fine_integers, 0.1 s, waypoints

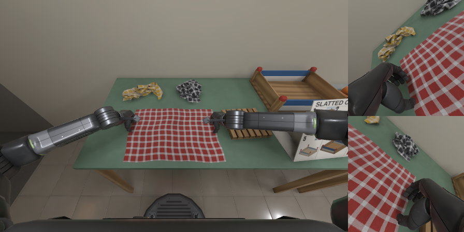R 470 -217 45, 0 0 -100, 100 0 0, 44, tips 15 17 124, 21 76 125, 4 76 125, -13 77 122, -27 79 109. L 471 230 57, 0 0 -100, -100 1 0, 44, tips 15 -17 125, 21 -76 126, 4 -76 125, -12 -77 122, -27 -79 109. Base. Head 0 50. Camera 69 0 620, 64 0 -77, 0 -100 0
47038,-21724,4469,-22256,-22152,-8,4378,1510,1736,12404,2078,7600,12539,389,7628,12548,-1270,7687,12194,-2715,7889,10929,47102,23007,5747,22037,-22369,57,4417,1514,-1706,12457,2091,-7649,12563,411,-7597,12510,-1238,-7718,12166,-2744,-7881,10930,0,0,0,-7,8738

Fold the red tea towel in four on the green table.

47010,-21728,3002,-22142,-22283,-20,4379,1517,1754,12416,2074,7598,12547,387,7615,12520,-1273,7668,12191,-2710,7882,10929,47096,22751,3195,22122,-22273,16,4380,1530,-1782,12452,2088,-7601,12549,414,-7614,12515,-1241,-7701,12163,-2727,-7893,10937,-16,70,-4,-102,8709
